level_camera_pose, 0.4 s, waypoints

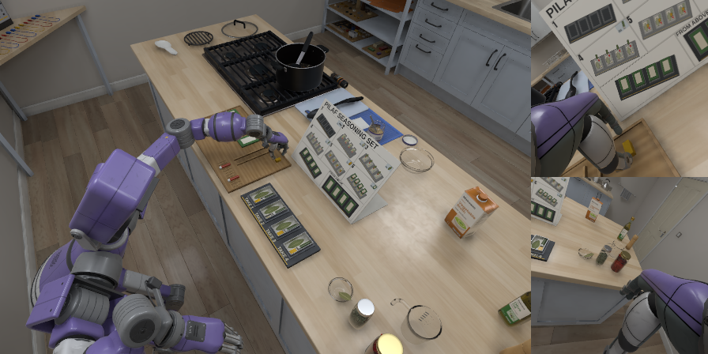R -125 783 194, 0 100 0, 100 0 0, 96, tips 15 -12 123, 21 106 124, 4 106 125, -13 107 122. L 52 994 991, -1 100 -1, -87 -1 -49, 19, tips 15 -23 124, 15 -70 125, 6 -44 74, -10 -40 66. Base. Camera 1953, 0 75 66, 100 0 0
R469696299500600500600500500096t500500500i500500500m500500500r500500500 L513748498499600499413499451019t500500500i500500500m500500500r500500500 B500500500

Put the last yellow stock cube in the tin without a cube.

R469696298 L513750498500600500413500450019t500500501i500499501r501500500
